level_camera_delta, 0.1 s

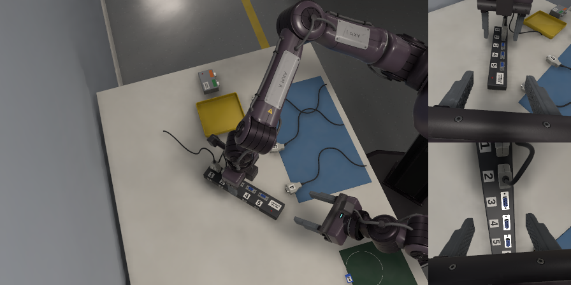R -2 1156 483, 0 100 0, 55 0 83, 70. L 162 1084 374, -72 51 48, 55 0 83, 70. Camera 1236, -6 88 46, 100 7 0

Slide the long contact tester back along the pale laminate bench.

R500542500500500500500 L500500500
